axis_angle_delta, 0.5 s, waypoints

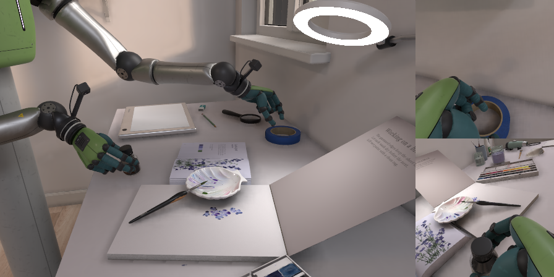R 426 -25 57, 62 47 -63, 61 -80 1, 36, tips 15 20 124, 23 70 125, 6 72 125, -10 40 61, -21 40 55. L 769 292 80, 51 -16 -84, -45 -89 -10, 23, tips 15 -21 124, 15 -73 125, 6 -43 74, -10 -40 66, -22 -39 60. Camera 788 -635 385, -24 90 -37, 97 24 -3

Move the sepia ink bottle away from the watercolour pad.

right position: -4.7 9.4 0.6; rotation: 0.01 0.01 1.00 10.9; gripper: 2.1; thumb: 0.1 1.3 -0.2; index: -0.1 -0.6 -0.1; middle: 0.0 -0.8 -0.2; ring: 0.0 0.0 -0.3; little: 0.0 0.1 -0.3
left position: 0.0 0.0 0.0; gripper: 2.3; thumb: 0.0 0.0 0.0; index: -0.1 0.0 0.0; middle: 0.0 0.0 -0.1; ring: 0.0 0.0 0.0; little: 0.1 0.0 -0.1
